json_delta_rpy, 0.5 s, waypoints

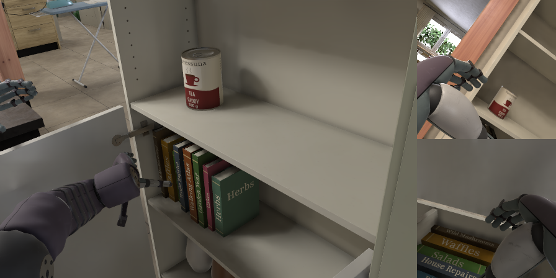R 558 -219 183, 75 -42 -52, 49 87 0, 114, tips 15 -23 138, 21 107 141, 4 107 140, -12 108 136, -28 109 119. L 501 55 422, -13 -99 -4, -90 14 -42, 114, tips 15 24 137, 21 -109 141, 4 -109 141, -13 -110 136, -28 -111 118. Camera -274 -501 753, 87 12 -48, 10 -99 -7

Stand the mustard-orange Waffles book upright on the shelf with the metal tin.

{"right": {"position": {"x": 55.7, "y": 17.4, "z": -36.3}, "rotation": {"roll": -2.6, "pitch": -4.3, "yaw": 1.7}, "grip": 0.59, "thumb": {"thumb_x": 0.1, "thumb_y": 25.3, "thumb_z": 1.7}, "index": {"index_x": 0.0, "index_y": -25.4, "index_z": 0.0}, "middle": {"middle_x": 0.1, "middle_y": -25.3, "middle_z": 0.0}, "ring": {"ring_x": 0.0, "ring_y": -25.0, "ring_z": 0.0}, "little": {"little_x": 0.1, "little_y": -28.0, "little_z": 1.4}}, "left": {"position": {"x": 0.3, "y": 0.1, "z": -0.6}}}
